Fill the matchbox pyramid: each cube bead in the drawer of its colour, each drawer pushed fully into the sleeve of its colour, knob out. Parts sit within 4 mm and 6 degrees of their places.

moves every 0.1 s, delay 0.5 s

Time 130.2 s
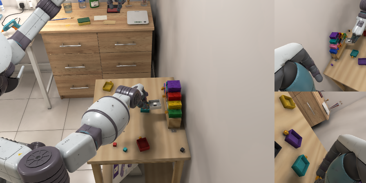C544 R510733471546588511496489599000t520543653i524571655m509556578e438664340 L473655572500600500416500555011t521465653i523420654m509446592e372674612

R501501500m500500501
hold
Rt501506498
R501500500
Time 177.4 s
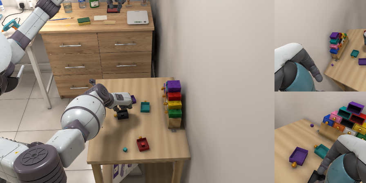C544 R479743473492597525593499536007t521539653i523578655m508555593e437661339 L473655572500600500416500555012t521464653i523419655m509446593e371674612

R489503500492468484500e499512490
R489504498495468483500
R490504498497468482500
R490503498498471484500
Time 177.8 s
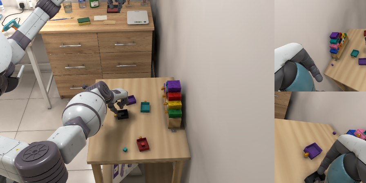C544 R476744473503600503567495574007t522539653i523578655m508555593e437659341 L473656572500600500416500555012t521464653i523419655m509446593e371674612

R492503498500475486500e492496489
R494502498501482490500e493496491
R497502498501489494500
R499502499500495498500
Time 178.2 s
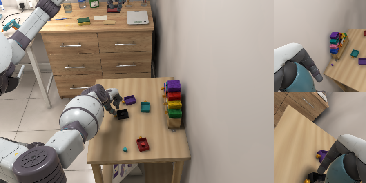C544 R472745472527596501524492597007t522539653i523578655m508555593e436661338 L473655572500600500416500555012t521464653i523419655m509446593e371674612

hold
R500500501500500500500
hold
hold
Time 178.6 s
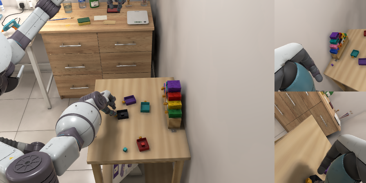C544 R470745472542590512492491599007t522539653i523578655m508555593e434661333 L473655572500600500416500555012t521464653i523419655m509446593e371674612

R500504499
R500510499500500501500
R500515499
R501516500i500499500
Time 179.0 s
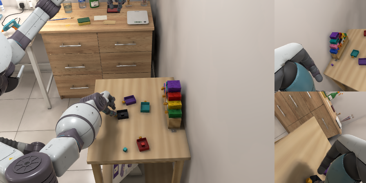C544 R470746472544589514487491599007t522539653i523578655m508555593e433661333 L473655572500600500416500555012t521464653i523419655m509446593e371674612

R501514500t500503500i501496500
R501510500
R500505500i501496500
Rt500503500i500497500
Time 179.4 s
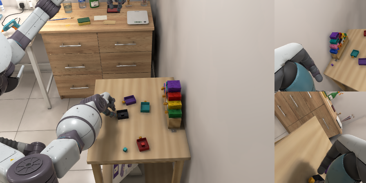C544 R470748472543589514487491599007t522539653i523578655m508555593e434662333 L473655572500600500416500555012t521464653i523419655m509446593e371674612

R500502500t501501500i500498499m500500499
R500501500t502507498i501493497m500500496
R500497500499500501500t503512497i502488496
R501492500499500502500t502512497m500500496
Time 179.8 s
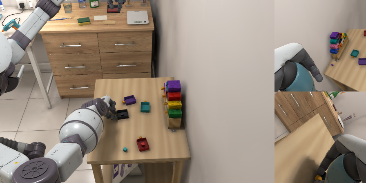C544 R470753472543589514487491599003t521541653i524575655m508555593e435667333 L473655572500600500416500555012t521464653i523419655m509446593e371674612

R501487500t501507498i501494498m500500496
R500487500t501503499i500497499m500500496e497495498
R499491500m500500496
Rm500500496
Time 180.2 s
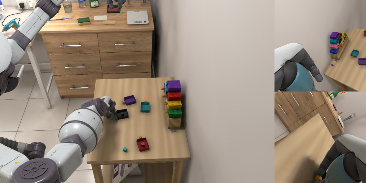C544 R470753472543589514487491599001t520542653i524572654m508555592e435667333 L473655572500600500416500555012t521464653i523419655m509446593e371674612

Rm500500496
hold
Rt500504499m500500497
R500496500499500498500
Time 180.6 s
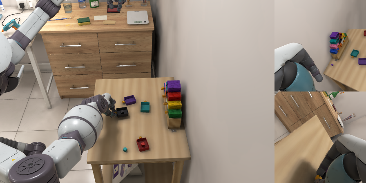C544 R470749472542590513487492599000t521543653i525572654m508555586e434663333 L473655572500600500416500555012t521464653i523419655m509446593e371674612

R502491501498500495500
R510486503498500495500
R521482504499501496500
R534479506e505501508
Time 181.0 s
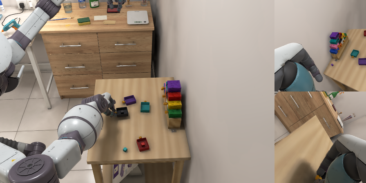C544 R470748472541590513487492599001t521542653i524572654m508555582e434664333 L473655572500600500416500555012t521464653i523419655m509446593e371674612

R542478506500502499500e507503510
R546477506t501505499i501496499
R547475507500502500500t501507498i501494498
R547475507t501508498i501493498m500501499
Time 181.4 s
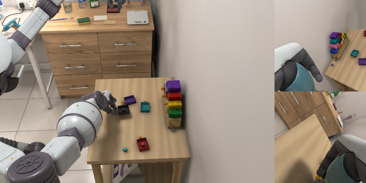C544 R473744472546588511487494599001t521542653i524572654m508555580e434662334 L473655572500600500416500555012t521464653i523419655m509446593e371674612

R546478506500501501500t501509497i501491497e511506516
R544484504501501501500t501510497i502490497e511508516
R539489503t501512497i502489497e510509514
R529496501501501500500t501511497e507507510
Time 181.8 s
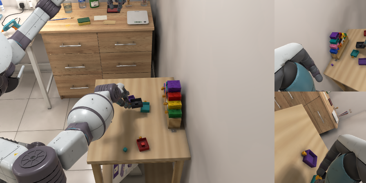C544 R491735475547587510489495599001t521543653i524572654m508555580e436661338 L473655572500600500416500555012t521464653i523419655m509446593e371674612

R518497501e504504506
R507500500t502512496i502488496
Rt502508498i501492498
R500500500t501504499i500496499
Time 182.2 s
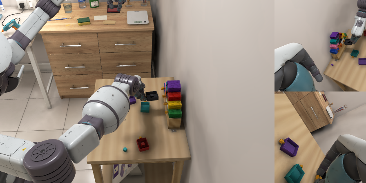C544 R508727478546588510490494599000t521543652i524572654m508556579e441663345 L473655572500600500416500555012t521464653i523419655m509446593e371674612

R500500500
R500500500501501499500i500495498
R503501499505503500500m500500501
R505501498510505501500
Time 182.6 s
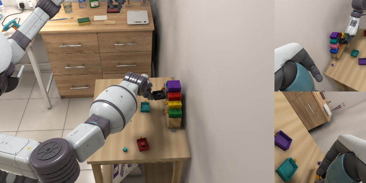C544 R516726479545589510491493599000t520544652i525572654m508556579e443666349 L473655572500600500416500555012t521464653i523419655m509446593e371674612

R506502498508504501500t501505499i501494499
R505501499i501495499
R504500498
R503500497500501500500
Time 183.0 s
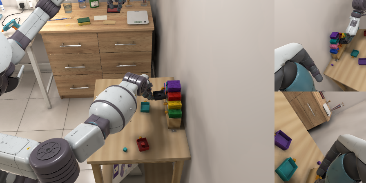C544 R516726479546588511492492599001t520543653i524572655m508556579e443666348 L473655572500600500416500555012t521464653i523419655m509446593e371674612

R503500500500505500500
R503500504500508500500
R501499505e499483508
Rt502505499
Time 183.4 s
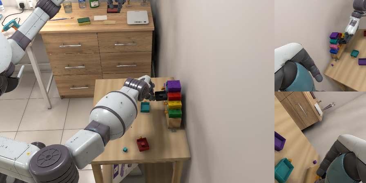C544 R518726478546587516497483599001t520543653i524572655m508556580e443669345 L473655572500600500416500555012t521464653i523419655m509446593e371674612

hold
hold
R504501502500503499500
R509501505500505499500
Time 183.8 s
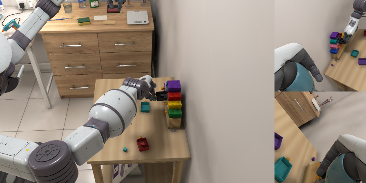C544 R520726479547588513504483599001t520543653i525572655m508556580e443666347 L473655572500600500416500555012t521464653i523419655m509446593e371674612

R514500505
R518501502499501500500
R519501500
R518500500e505506508
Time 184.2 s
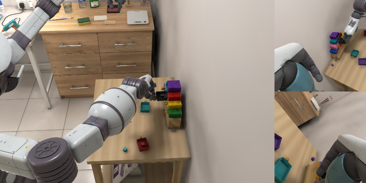C544 R520726479547588512505484599001t520543653i525572655m508556580e442664348 L473655572500600500416500555012t521464653i523419655m509446593e371674612

R514500500e504504507
R511500500t501504499i500496499
R507500500t500501500i500499500
R505499500t500499500i500501500
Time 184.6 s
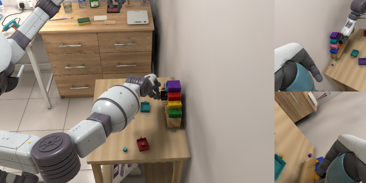C544 R526727481548587510508484598001t520543653i525572655m508556580e444664352 L473655572500600500416500555012t521464653i523419655m509446593e371674612

R502500500
Rt500499500i500501500
Rt500499500i500502500
Rt500497500i499504500
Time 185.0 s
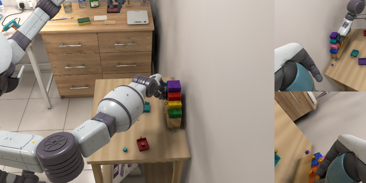C544 R531727481548587510508484598001t520543653i524572655m508556580e446667354 L473656572500600500416500555012t521464653i523419655m509446593e371674612

Rt501493500i499508500m500499503
Rt501494500i498509500m500500505
Rt501497500i498509500m500499509
Rm500500505
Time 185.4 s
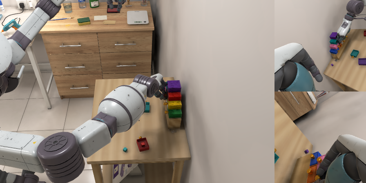C544 R533727481548587510508484598003t520541653i525573655m508556580e446667355 L473655572500600500416500555012t521464653i523419655m509446593e371674612

Ri498506501m500501504
Rm500500503
R500500501t500502500i499505501m500499505
R495499500t500501500i499502501
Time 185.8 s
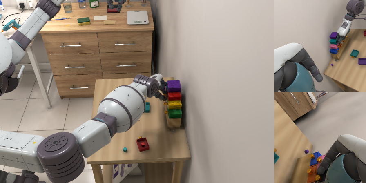C544 R533727481548587510508484598012t521535653i524579654m509555584e446667355 L473655572500600500416500555012t521464653i523419655m509446593e371674612

R488499499500501500500t500505499i500498500m500500501
R480500495500504500500t501509498i501490498m500500496e491479493
R476503491500509501500t501514496i502486496
R478505485499514501500t500498501i500500501m500500502e488475492
R483510481499517501500t499495501i499504501e492493488
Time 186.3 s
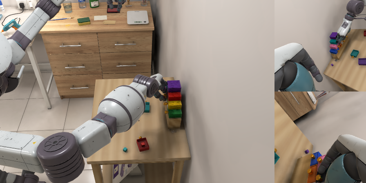C544 R532727480548587510508484598012t521535653i523581654m509555590e446667355 L473655572500600500416500555012t521464653i523419655m509446593e371674612

R487514478499521501500t499491502i499507502e496509484
R484519471499527502500t500496501i500502501e500524483
R481518465499533502500i500500501e500521486
R479519462499536502500e501512495
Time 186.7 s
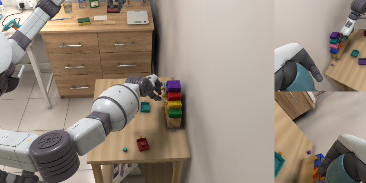C544 R527727479548587508513484598003t522542652i524577654m509554590e442659352 L473655572500600500416500555012t521464653i523419655m509446593e371674612

R480517462498537501500e502504501
R480520463498536502500e504501507
R482519465498533502500e505500510
R485516470498528502500
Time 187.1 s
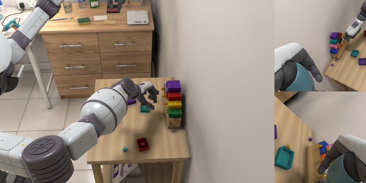C544 R519732468546588490544486589008t521538653i523579655m509554593e440662345 L473655572500600500416500555012t521464653i523419655m509446593e371674612

R488512476498522502500
R491509484498515502500
R495505491499509501500
R498503497499505501500
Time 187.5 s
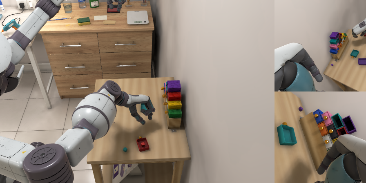C544 R510740450534589469583488555008t521538653i523578655m509554593e441665343 L473655572500600500416500555012t521464653i523419655m509446593e371674612

R499501499
hold
hold
R500505500
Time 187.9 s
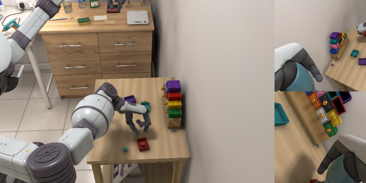C544 R504745439521589459596490526008t521538653i523578655m509554593e442667345 L473655572500600500416500555012t521464653i523419655m509446593e371674612

R500510500e501501501
R500514500
R500514500500499500500t500502500i500497500
R500514499t500505500i500494500
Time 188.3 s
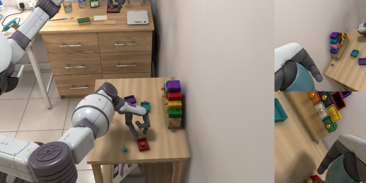C544 R504746438518589458597490522008t521538653i523578655m509554593e442667346 L473655572500600500416500555012t521464653i523419655m509446593e371674612

R500511498t500505500
R500506499t500501500i500498499
Rt501504499i501494498m500500499
Rt502508498i502489497m500499496
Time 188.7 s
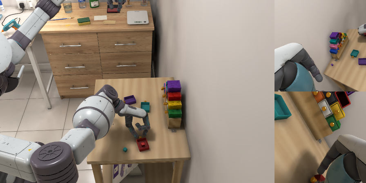C544 R504750438518589458597491522008t521538653i523578655m509554593e443668347 L473656572500600500416500555012t521464653i523419655m509446593e371674612

Rt502513496i502486496
R500497499t503513496m500500496
R500493499501500500500t503514496i502488496m500500496
R500488499t503512497i502490497m500500496
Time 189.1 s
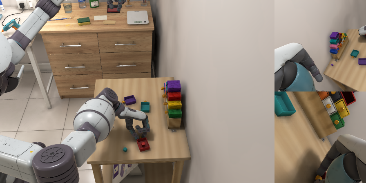C544 R504753438518589458597491522002t521542653i524574655m509554593e444671347 L473655572500600500416500555012t521464653i523419655m509446593e371674612

R500487500t502507498i501494498m500500496e497490499
R500491500t501505499i500495499m500500496e498491501
Rm500500496e499496500
Ri501494498
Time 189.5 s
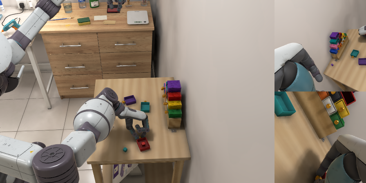C544 R504753438518589458597491522000t521543653i524571655m509554589e443671346 L473655572500600500416500555012t521464653i523419655m509446593e371674612

Rm500501498
R500499500
R499494501500500499500
R499490501501499498500
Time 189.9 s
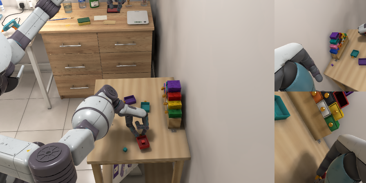C544 R504748438518589459597490522000t521543653i524572655m509554584e442668346 L473655572500600500416500555012t521464653i523419655m509446593e371674612

R500487504501495498500
R500486507500490498500
R501484513500483499500
R501484517500477499500e490493486
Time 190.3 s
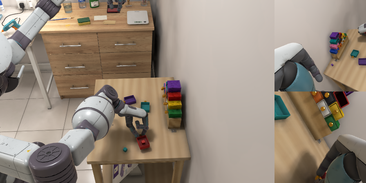C544 R504748438518589459597490522001t521542653i524571655m509555580e442668345 L473655572500600500416500555012t521464653i523419655m509446593e371674612

R501482521500472500500t502507498m500501499e489493485
R502481523500470500500t502509498i501493498e488495481
R503479523501468500500t502510497i501492497e488495483
R503479523501467500500t501511497i501490497m500500499e489496485
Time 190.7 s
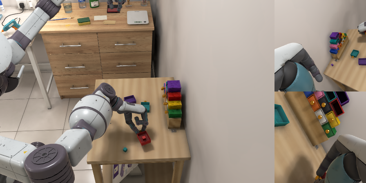C544 R504743439524589461595488529001t521542653i524571655m509555580e441666343 L473655572500600500416500555012t521464653i523419655m509446593e371674612

R503479523501467500500t502512496i502488496e491492491
R503481523501468501500t502513496i502487496
R504480521502471500500
R504482519502474500500
